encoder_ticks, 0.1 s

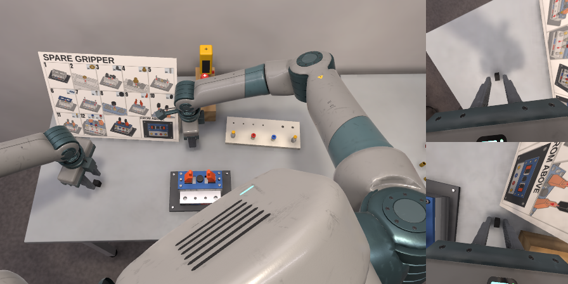R joints 68 19 -104 82 71 -67 -7, 590 -67 20, 0 0 -100, 98 -22 0, 34. L joints 78 44 -117 103 70 -58 -54, 531 273 53, 0 0 -100, 86 -51 0, 34. Torso joints 931. Base. Camera 72 36 1053, 42 -15 -90, -31 -95 1
2822,2259,860,2982,2851,1287,1965,34,2930,2552,716,3222,2847,1388,1437,34,931,0,0,2048

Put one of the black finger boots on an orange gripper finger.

2822,2258,860,2981,2852,1286,1965,8,2930,2552,716,3222,2847,1388,1436,34,931,0,0,2048
